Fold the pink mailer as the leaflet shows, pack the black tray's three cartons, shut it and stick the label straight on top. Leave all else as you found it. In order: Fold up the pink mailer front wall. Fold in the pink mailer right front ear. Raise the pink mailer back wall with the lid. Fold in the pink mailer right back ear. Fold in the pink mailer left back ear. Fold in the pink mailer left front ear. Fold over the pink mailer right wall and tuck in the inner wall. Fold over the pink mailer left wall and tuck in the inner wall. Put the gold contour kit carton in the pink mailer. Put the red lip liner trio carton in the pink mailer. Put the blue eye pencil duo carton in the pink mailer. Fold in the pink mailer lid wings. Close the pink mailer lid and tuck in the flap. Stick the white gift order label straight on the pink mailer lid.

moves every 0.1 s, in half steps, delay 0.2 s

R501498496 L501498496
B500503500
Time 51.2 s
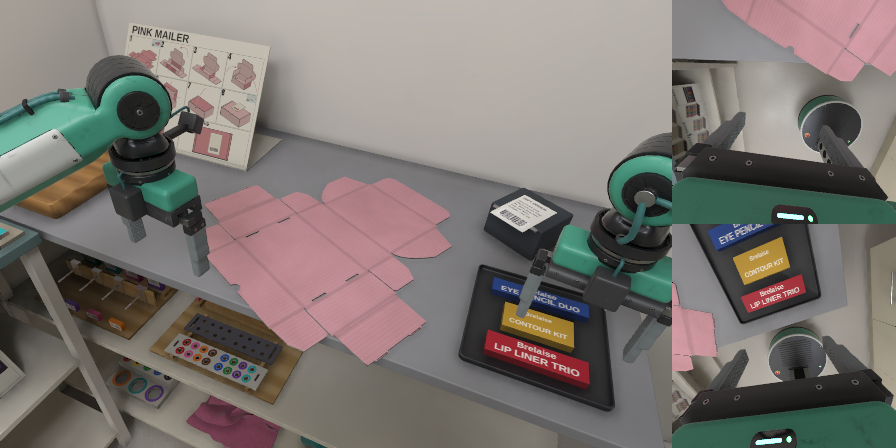C538 R579606338500600500586500449110e639563268 L450602361500600500586500449110e380578308

B501511500
B502522500
B503533500
B504543501
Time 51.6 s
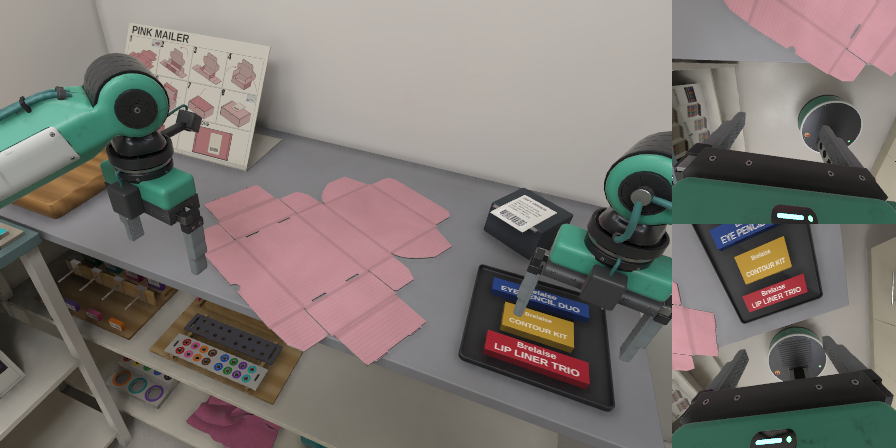C538 R576605340499600500586501449110e636563271 L447601363499600500586501449110e377578310

B505551501
L498498500 B505558501
B505563501
B506568501
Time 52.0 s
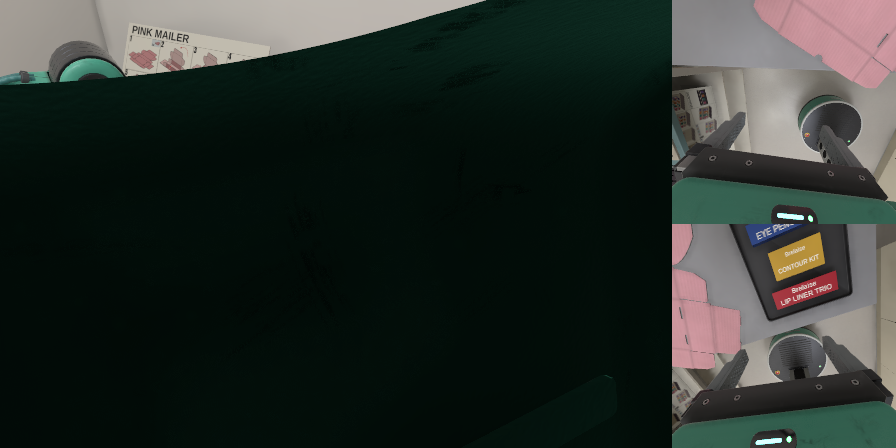C538 R559606352500600500586500449110e619563283 L430602375500600500586500449110e360578322

B506568501
B506567501
B506565501
B505560501
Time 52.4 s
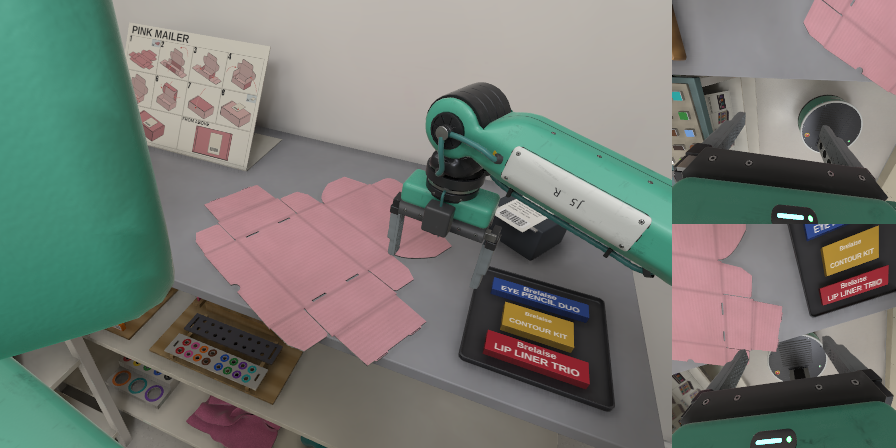C538 R535606369500600500586500449110e596563299 L406602392500600500586500449110e336578338

B504554501
B504546500
B504537500
B502526500
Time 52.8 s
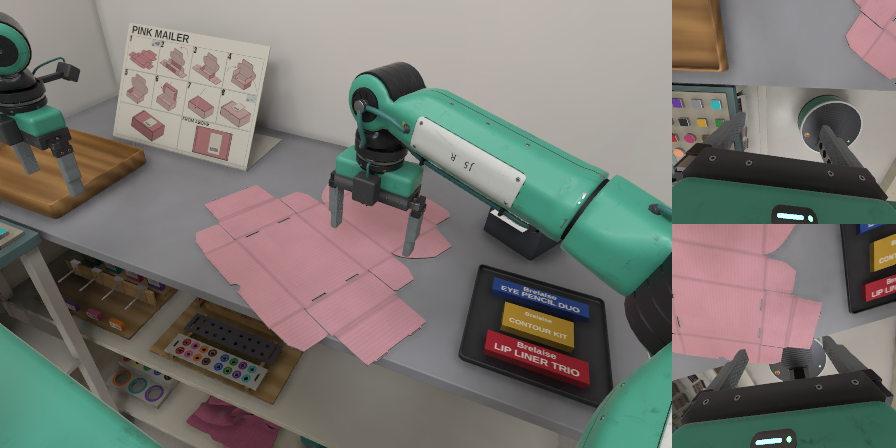C538 R516605382500600500586500449110e577563312 L387602405500600500586500449110e318578351

B501515501
hold
hold
hold
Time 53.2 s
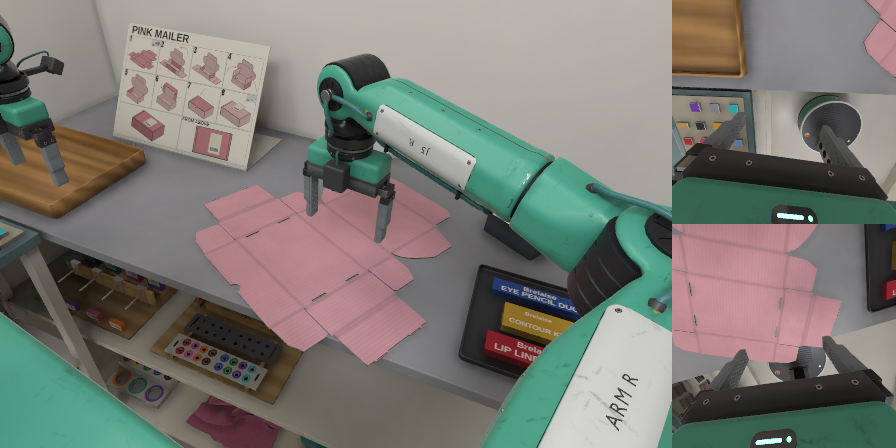C538 R510605386500600500586500450110e571563317 L380602409500600500586500450110e311578355

hold
hold
hold
hold
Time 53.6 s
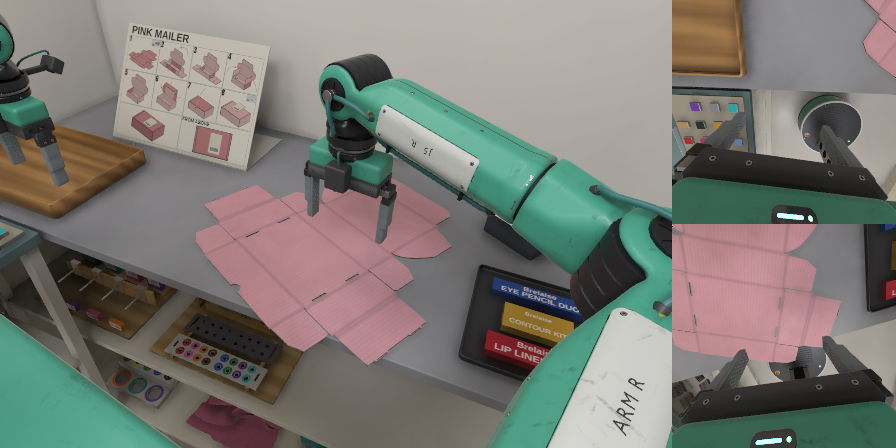C538 R510606386500600500586500450110e571563317 L381602409500600500586500450110e311578355

hold
hold
hold
L500500498
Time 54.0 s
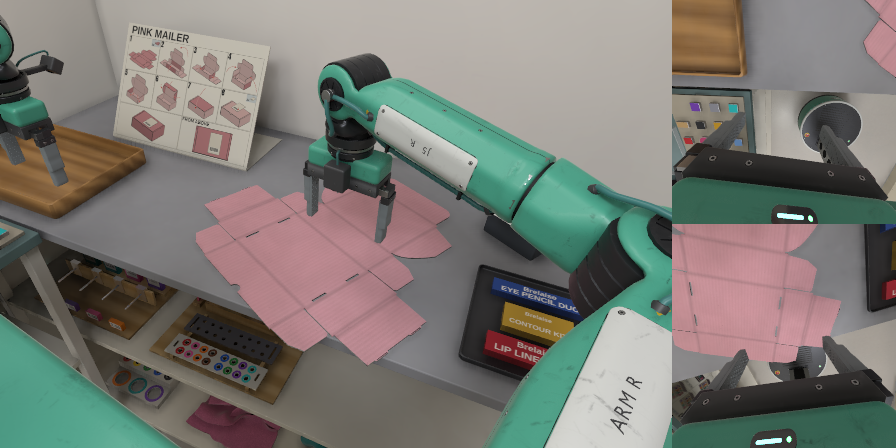C538 R510606386500600500586500450110e571563317 L381602409500600500586500450110e311578355

L500500498498500498500
L501502496498498498500
L501502496498498498500
L501504496499498496500
L503506497497498495500
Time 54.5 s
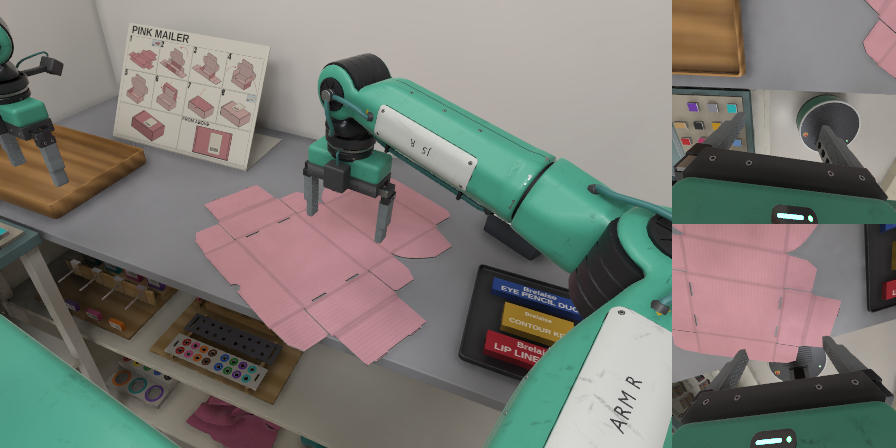C538 R510606386500600500586500450110e571563317 L381603408501600499587499450110e311578354

Re500502502 L503508497497498495500e502510502
L505508497497498495500e503512503
L505508497495498493500e502514500
L507510497495498493500
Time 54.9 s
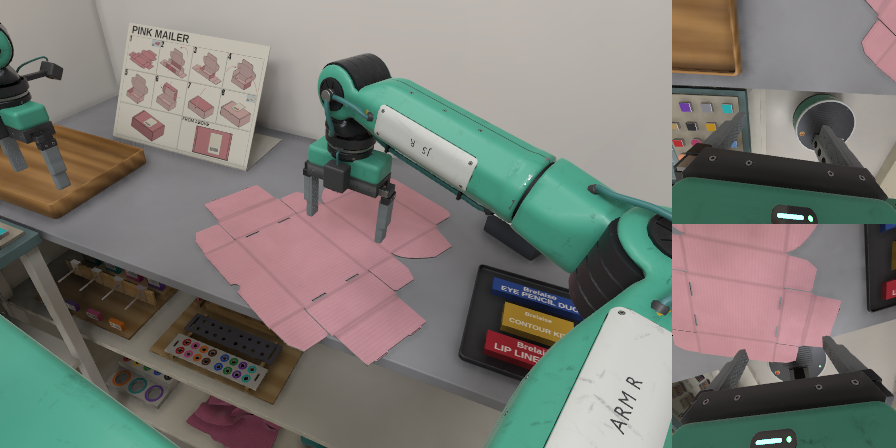C538 R510606386500600500586500450110e571563317 L381605408505600497587494452110e311580354

L509510498496498491500
L509512496494498490500e502512500
L511514496494498490500e503518503
L515514497494498490500e502516502
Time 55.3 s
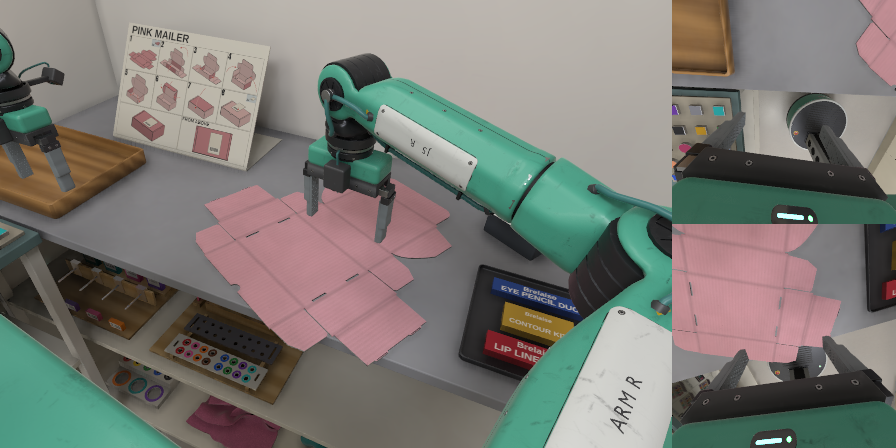C538 R510606386500600500586500450110e571563317 L383607408511599493587487453110e311583353

L517516497494498489500e503516503
L519516496492500488500e505518505
L523514497492500488500e507518508
L527516498492500488500e508518510
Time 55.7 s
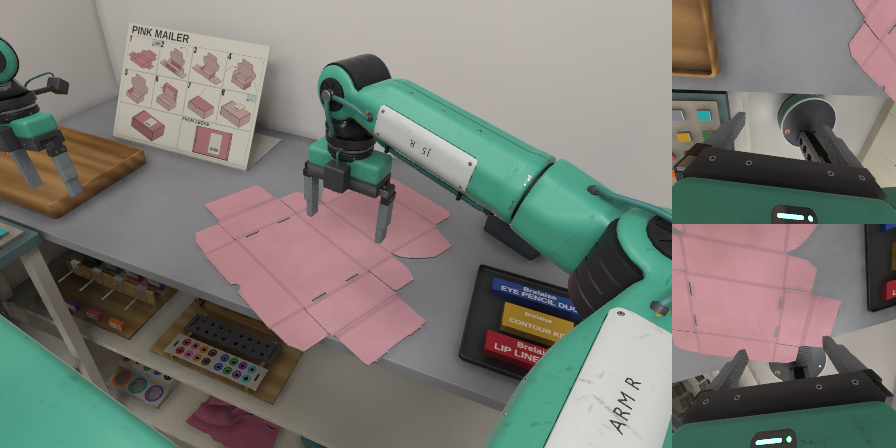C538 R510605386500600500586500450110e571563317 L386611408519597488587478455110e312587354

L529516498492500488500e508518510
L533516499493500486500e512518513
L535514497493502486500e513518515
L539512498492502488500e516516520
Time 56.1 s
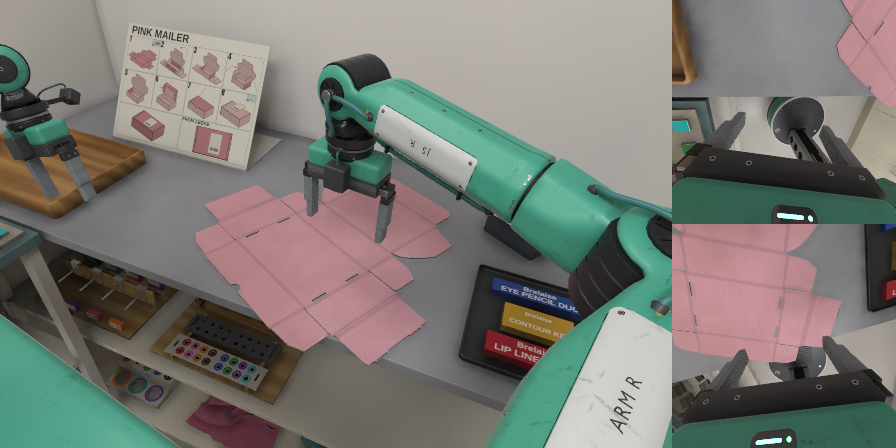C538 R510605386500600500586500450110e571563317 L392615409527595482584468457110e314592356

L542512497492504488500e516516520
L546508498492504488500e518514522
L546508496494504489500e520516523
L549506498494504489500e521512525
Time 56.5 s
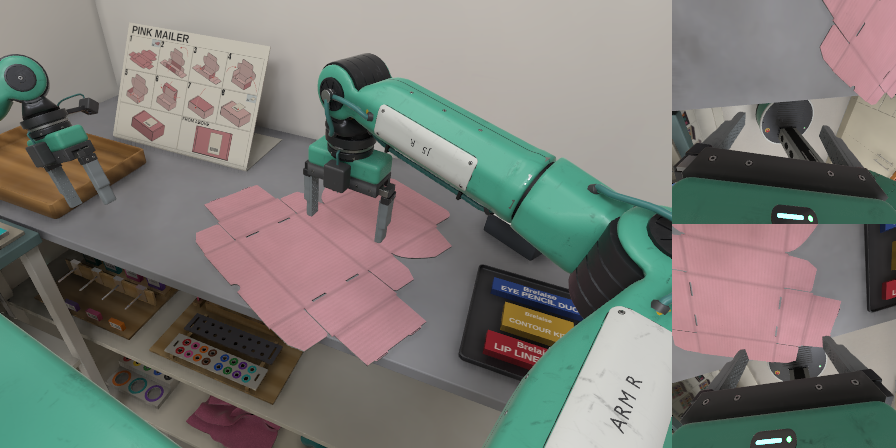C538 R510606386500600500586500450110e571563317 L401618409535591476580458457110e317595360

L550504496492506488500e525514528
L552502497494506490500e528514531
L552500497493506492500e530508533
L552498497495506493500e530502533
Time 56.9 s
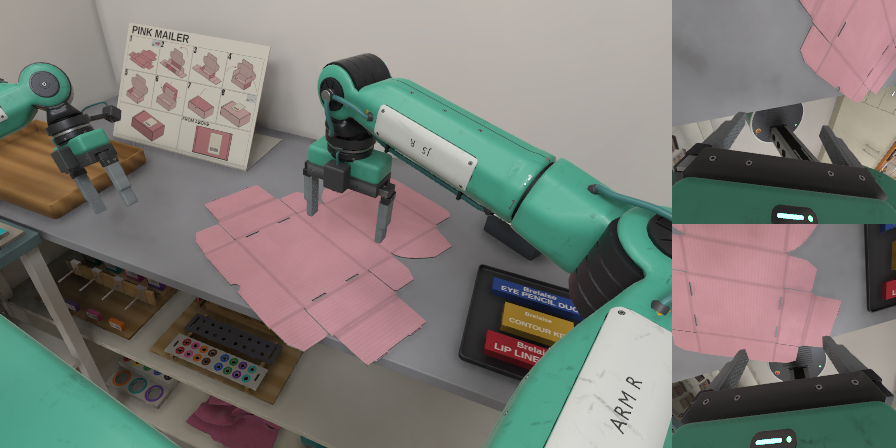C538 R510606386500600500586500450110e571563317 L411619409540586470574450456110e322597366

L550496496495506493500e526498530
L550494494495506495500e530498533
L548492496497506495500e532494533
L548492496497506497500e532490533
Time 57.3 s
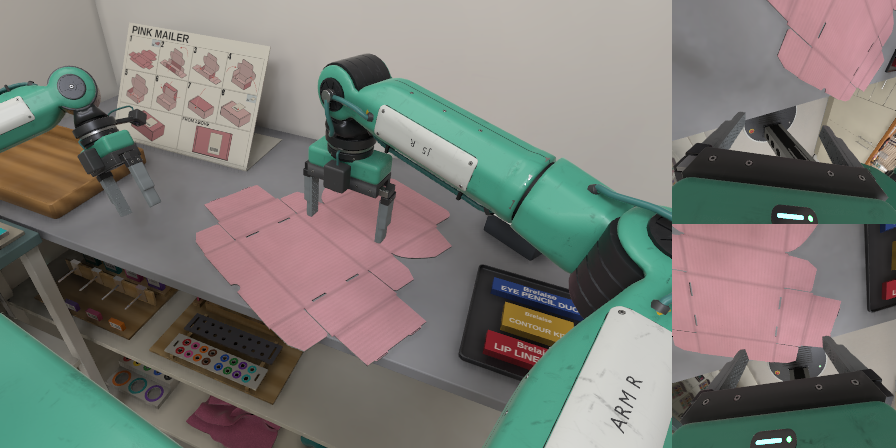C538 R510606386500600500586500450110e571563317 L421619408542583464570445455110e327596372

L544492495497506497500e528486531
L542490495498506498500e527484528
L538490496e525480526
L535488497500504500500e527480526
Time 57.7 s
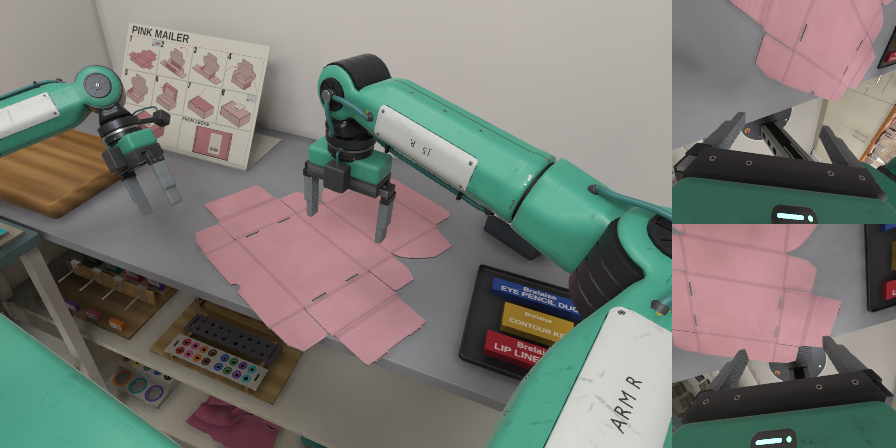C538 R510606386500600500586500450110e571563317 L431618408542582460567443453110e333593378

L531490498500504502500e527476526
L531488498500504502500e524472523
L527488498500502502500e524476522
L523488499502502502500e522478519
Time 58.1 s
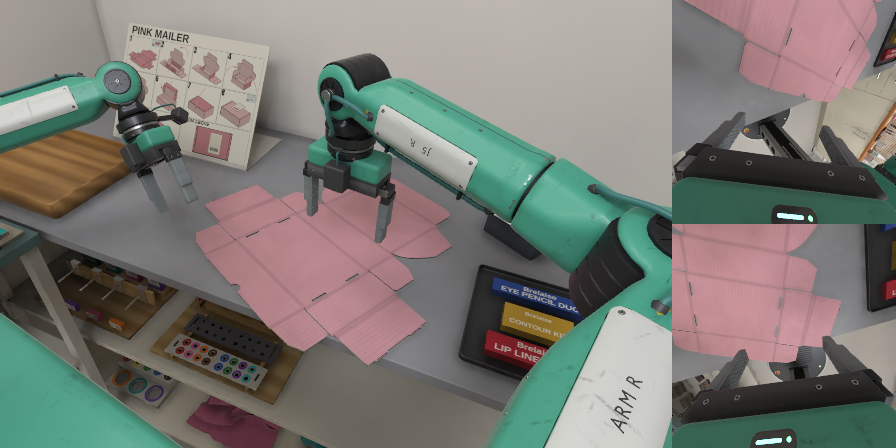C538 R510606386500600500586500450110e571563317 L437616408540582459566443451110e337588383

L518490500502502502500e519476516
L516488499502502502500e516474514
L516490499e517476514
L514490501502500502500e514478511
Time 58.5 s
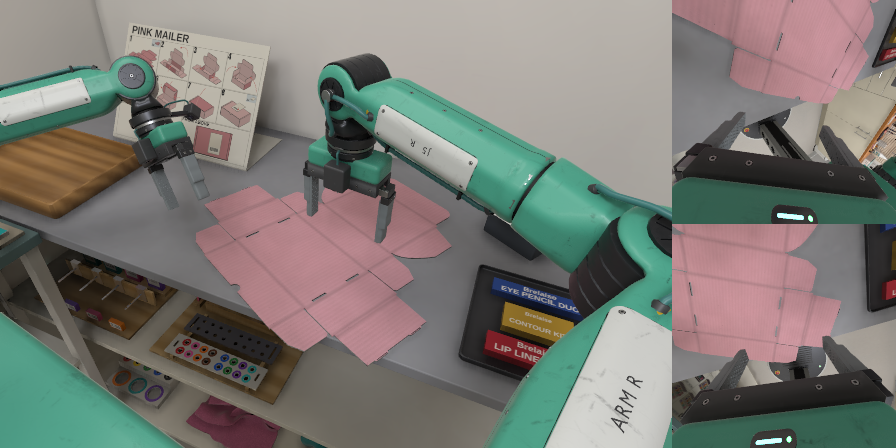C538 R510606386500600500586500450110e571563317 L442614409538583458566444450110e341583386

L510490502501500504500e514476511
L508490500e510476508
L508492500502500502500e512482509
L506492501503500503500e512486509
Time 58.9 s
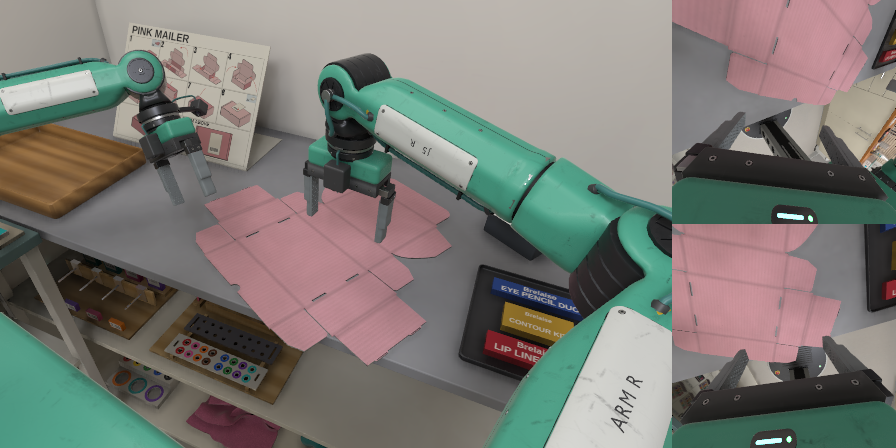C538 R510606386500600500586500450110e571563317 L444613409536584458568446450110e343578388

L504494501e509490508
L504494499e507492506
Re498498502 L502496498e505492503
L502496498
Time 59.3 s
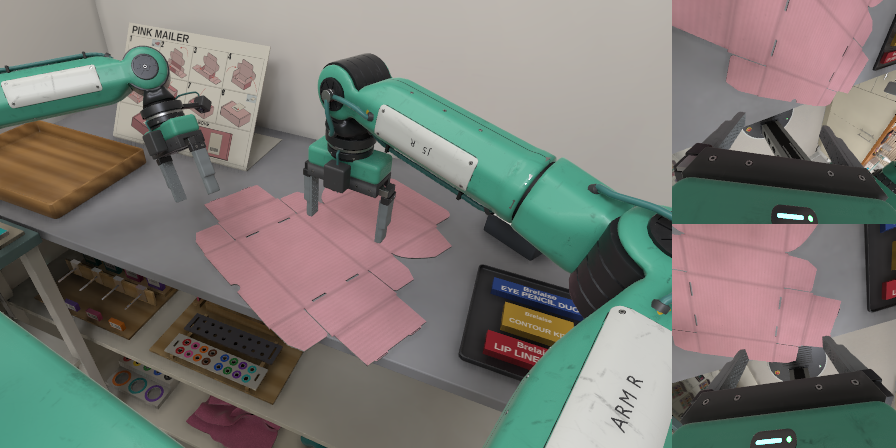C538 R510606386500600500586500450110e571563317 L445612410535585459568447449110e344575388

hold
hold
hold
hold
hold
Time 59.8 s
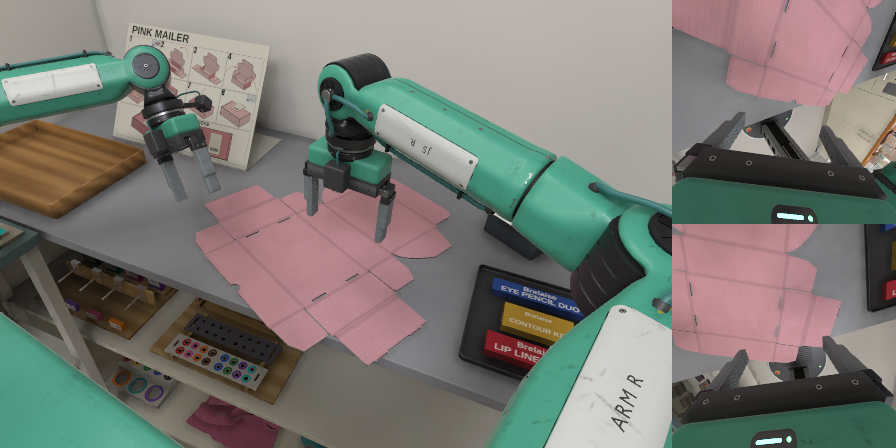C538 R510605386500600500586500450110e571563317 L445611410535585460568447449110e344574389

L501496496
L501496494
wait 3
R501512494500528500460 L537512498500500502460
R504528491500556500460 L574528498502500502460
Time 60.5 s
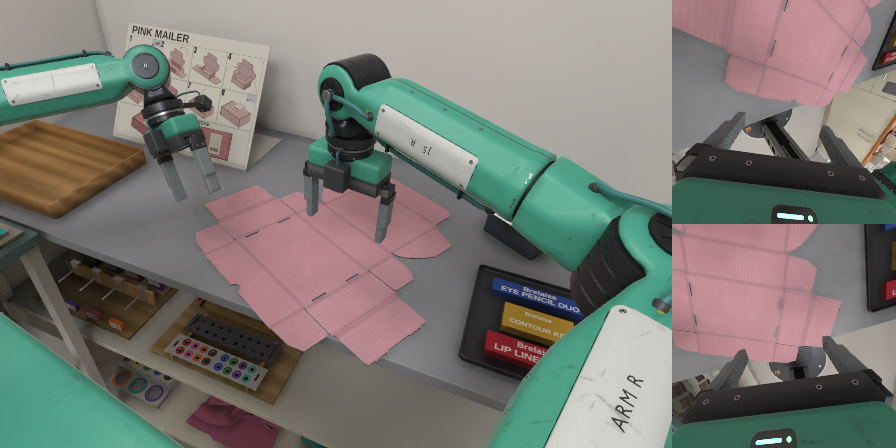C538 R510606386500600500586500450110e571563317 L445611410535585460568447449110e344574389

R508536491500568500460 L597536498502500502460
R508534491500568500460 L596536500500498500460e578508537
R502532490500568500460 L592534499500498498460
R503532488500568498460 L589534497502500498460
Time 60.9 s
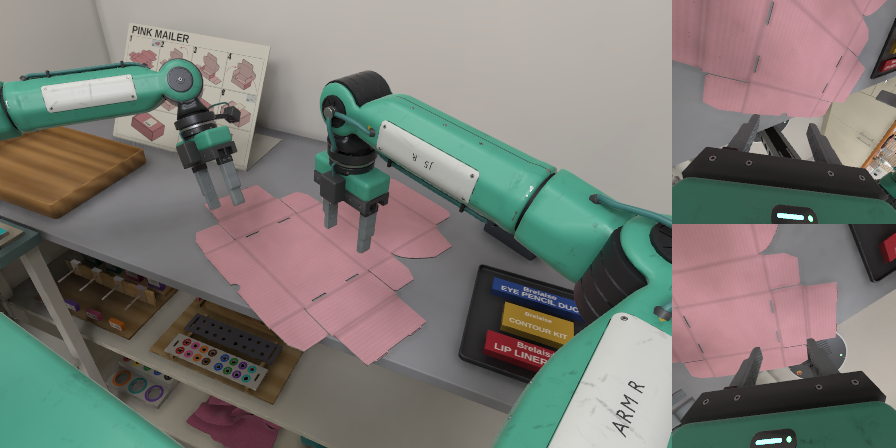C538 R511612385500600500556500417045e573565316 L463618410534585459569448449057e358576396

R504534489500568498474 L591534497502500500464
R506534491502568500500 L595536498
R506534491502568500500 L592536499e588514519
R504534491500568500500 L588542498e589516515
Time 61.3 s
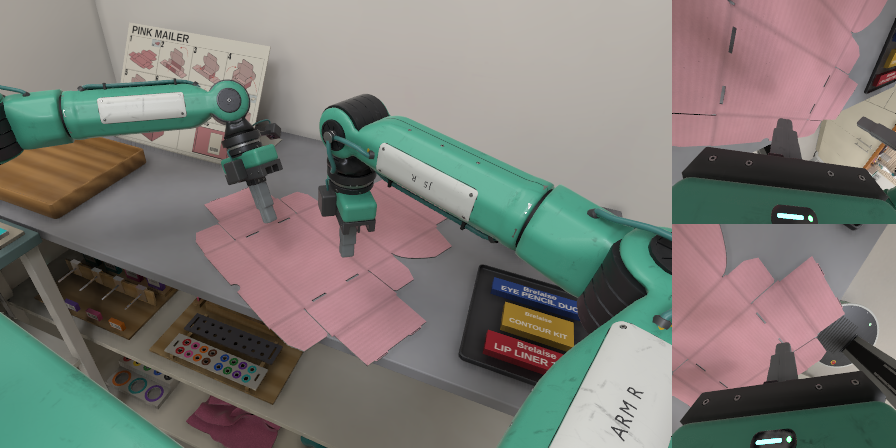C538 R512620384500600500511500401000e574568315 L481626410534585460569448449000e375579402

R504532489500568500500 L570558499e570528507
R504532491500570500500 L549572498e558534504
R504534491500570498500 L525556497e533528501
R504540491500566500500 L509530498
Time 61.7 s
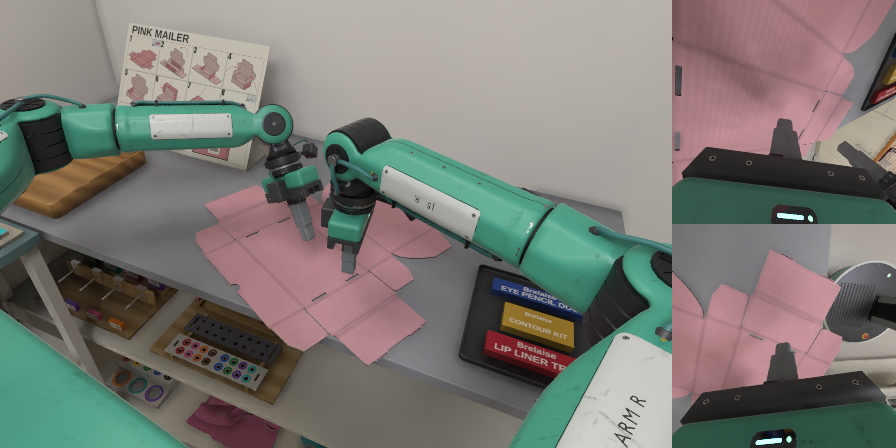C538 R513627382500600500461500408000e576571314 L497638410534585459569448450000e390584404

R504556491502558500500 L500514498
R504574491502546500500 L498514498
R503562495500528500500 L498514498
R502534500
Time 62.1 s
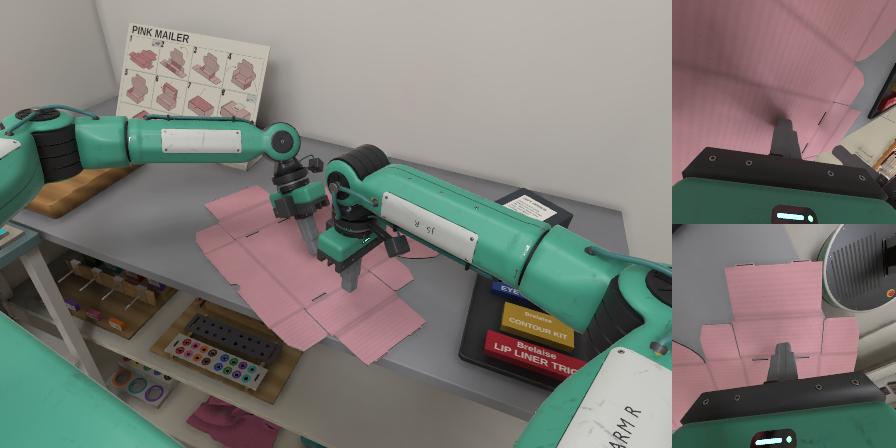C538 R513639380500600500427500431000e577578313 L498642410535585460569448449000e391586403

R500516500
R500512498
R500508498
hold
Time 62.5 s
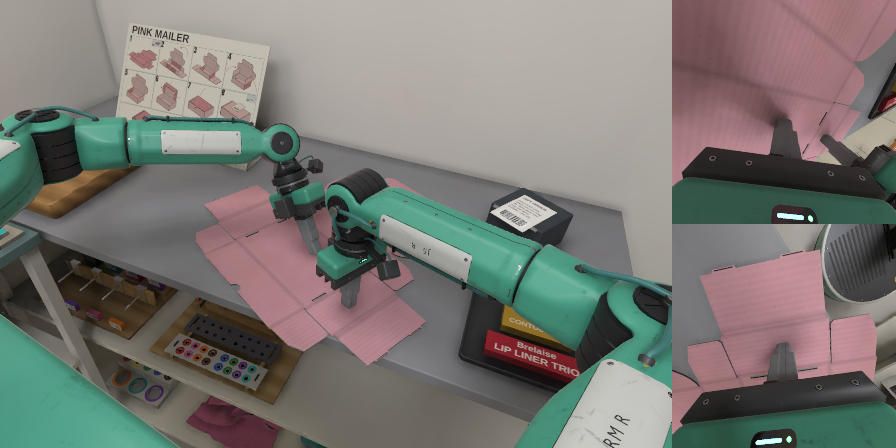C538 R514644381500600500424500435000e576581313 L498642410535585460569448449000e391587403

hold
R464490496 L498514498
R428472493 L498516498
R403470494 L498516498
R401484493
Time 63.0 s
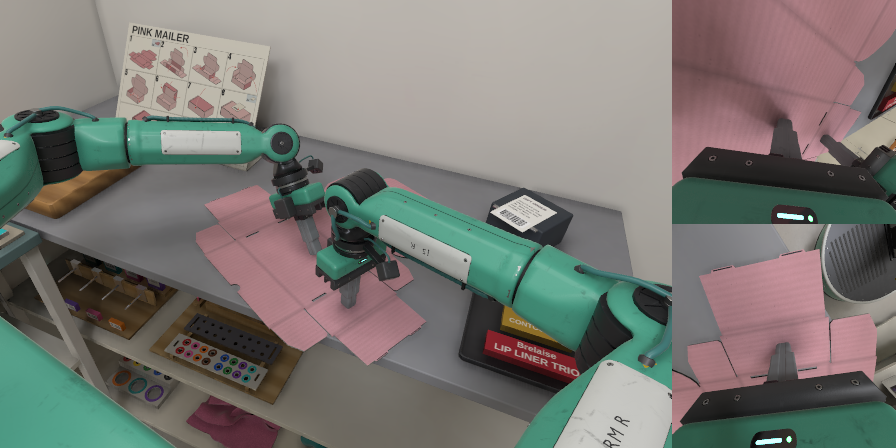C538 R509643380500600500424500435000e573580316 L498642410535585460569448449000e391587403

R397494492
R397496492500500500500
R399496493
R401500493
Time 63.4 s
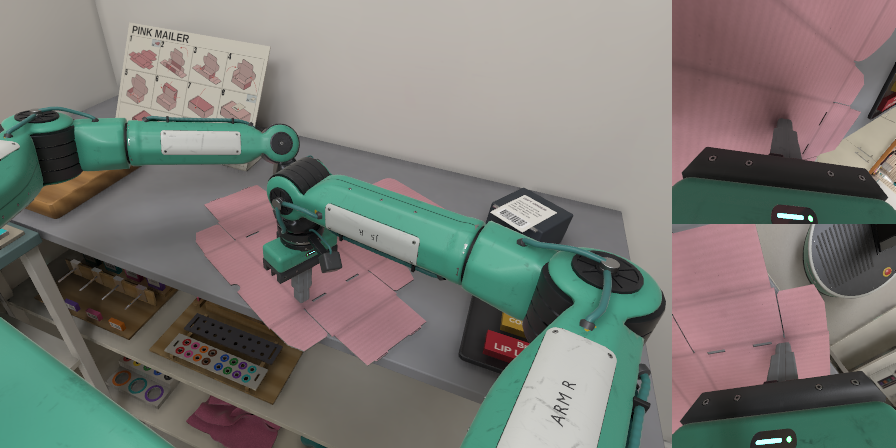C538 R488639379500600500424500435000e561579326 L498642410535584460568447449000e391587403

R411514493
R426530494
R458524497
R486508497
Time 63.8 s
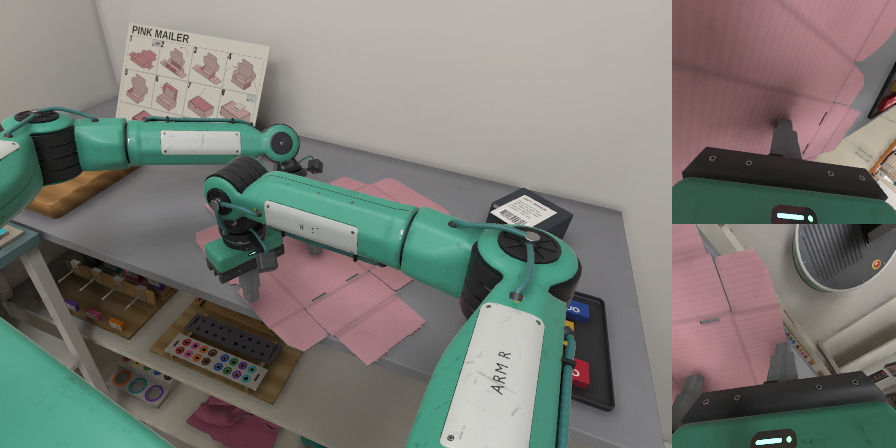C538 R468641378501600500424500435000e547581333 L498642410535584460568447449000e391587403

R500500498
hold
hold
R506500501
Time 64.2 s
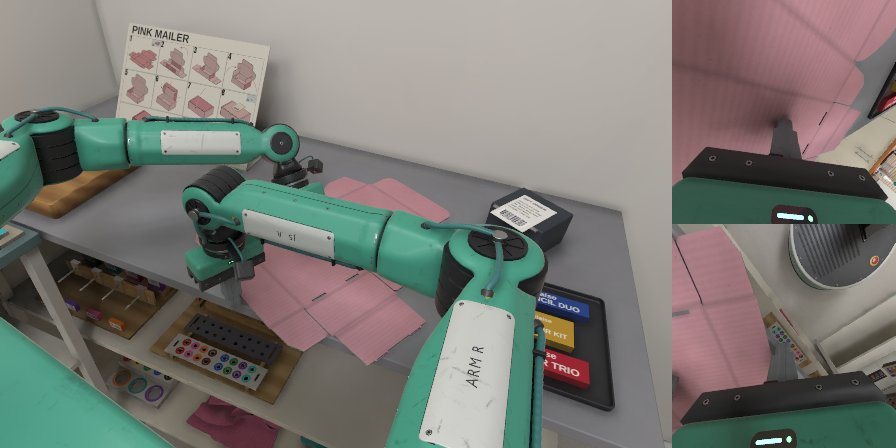C538 R465644377500600500424500435000e546582334 L498642410535584460568447449000e391587403

R509500504
R511502506
R509504504
R511504506
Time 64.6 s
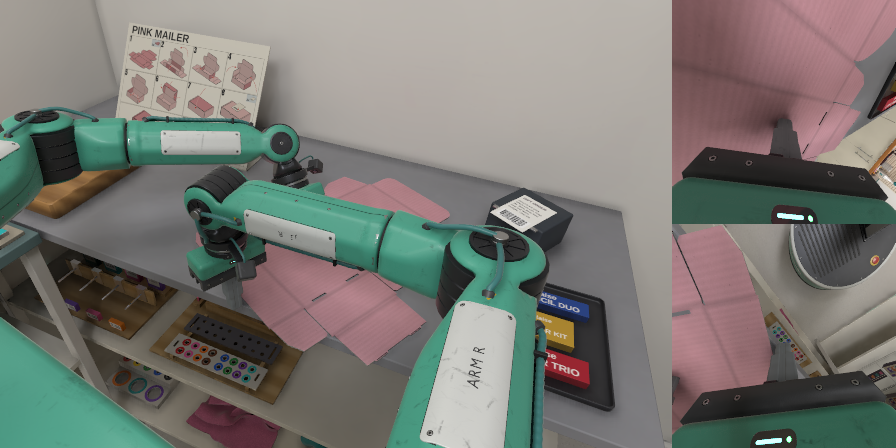C538 R466644378500600500424500435000e546582333 L498642410535584460568447449000e391587403

R512500509
R510500508
R509498506502500498500
R509494506505500495500
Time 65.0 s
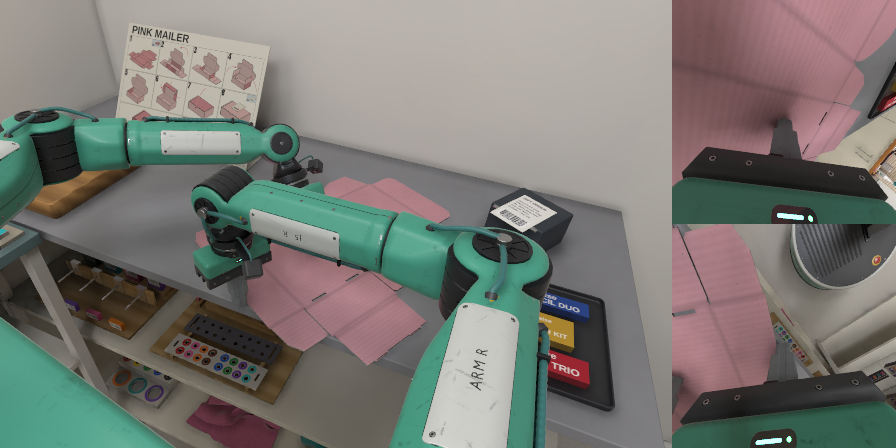C538 R467644379500600499424499435000e547583333 L498642410535584460568447449000e391587403

R509490506508500490500
R507486504514500483500
R507484504519500478500
R509484506524500474500
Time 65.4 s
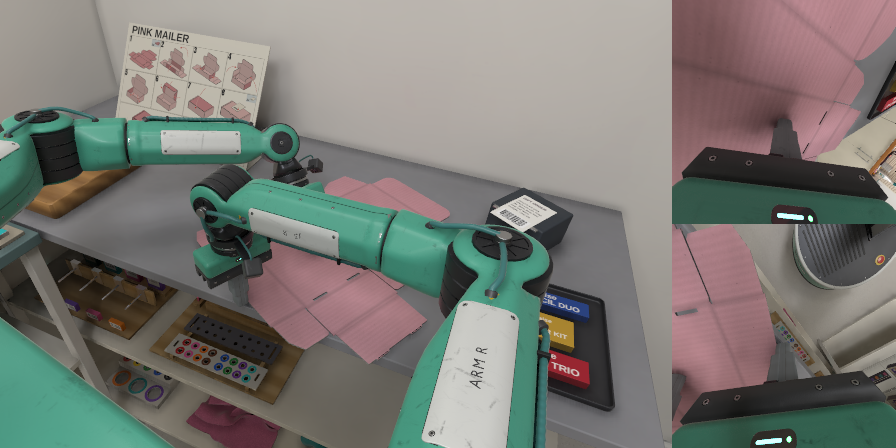C538 R468644380504600502425505435000e546580334 L498642411536584460568447450000e391587403

R511482506527500471500
R512478509527502471500
R516474512524502474500
R521470517516500481500
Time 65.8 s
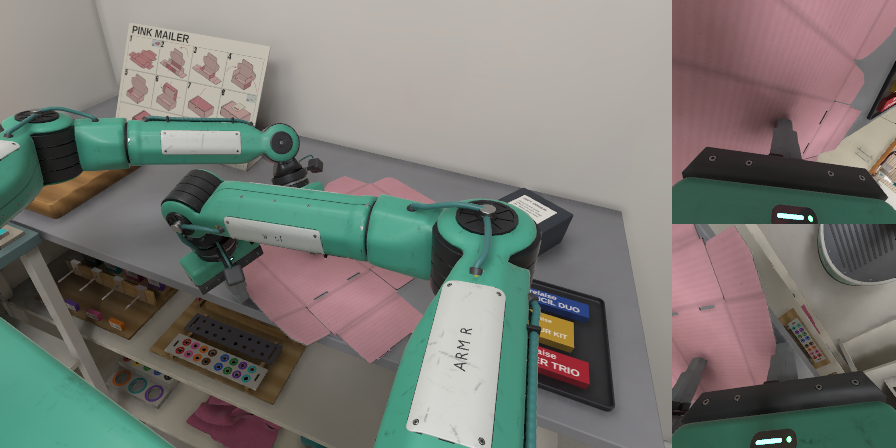C538 R468641380522596518428529437000e540572336 L498642411536584460568447449000e391587403

R526468522510500490500
R535470528516494503500
R540474533523488515500
R545480536526486520500
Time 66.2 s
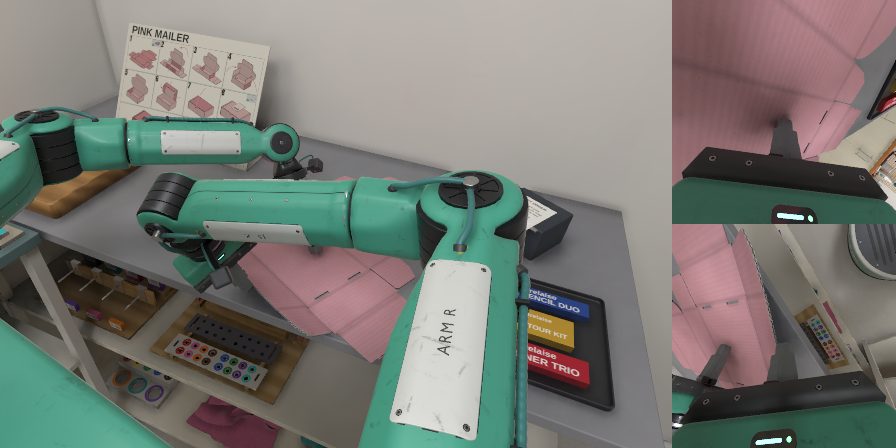C538 R471635382531591528431541440000e541566335 L498642411536585461568447449000e391587403

R549488539528486522500
R551498540526486520500
R549500539524486520500
R549514539516492514500
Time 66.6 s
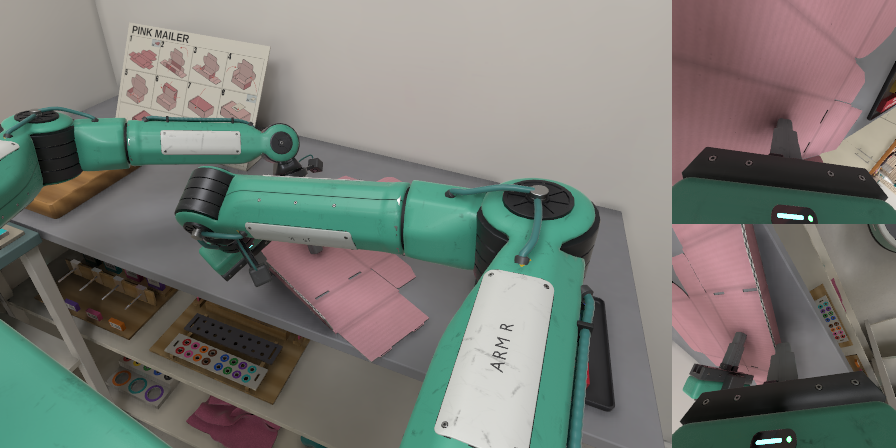C538 R479630389513588547431542441000e557567327 L498642411536585460568447450000e391587403

R545520536509496506500
R533524526
R521522515
R516520510
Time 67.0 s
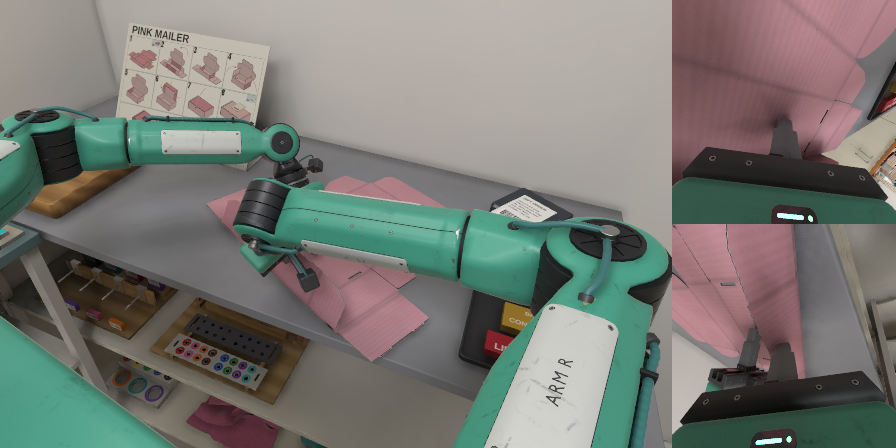C538 R487633397503583556431542441000e566572322 L498642411536585460568447450000e391587403

R513518507
R511516504
hold
hold
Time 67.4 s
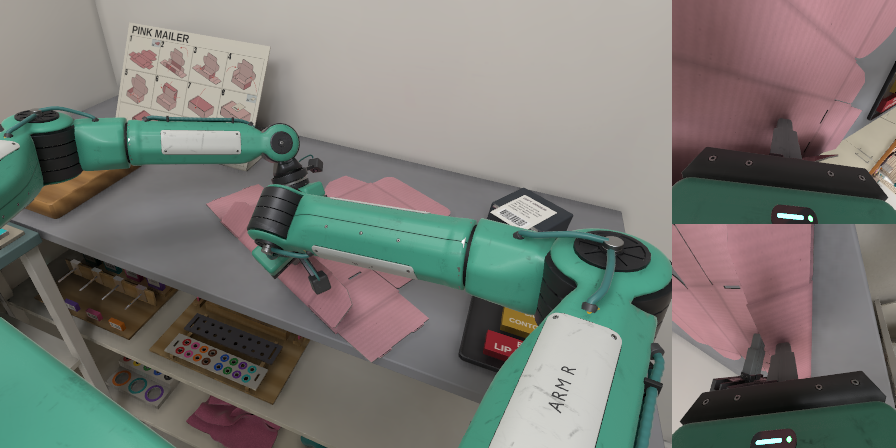C538 R489635399503583556432543441000e566573322 L498642411536585461568447449000e391587403

hold
hold
hold
R491490486494500507500
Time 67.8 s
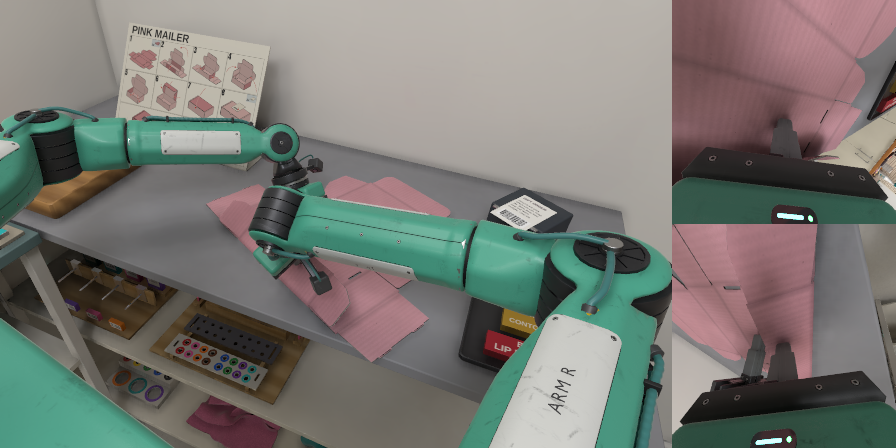C538 R490636399503583556432543441000e566573322 L498642411536585461568447449000e391587403

R473474472490500516500
R461470463485500521500
R457478462485500523500
R457490462483498523500e502508498 Le506508499
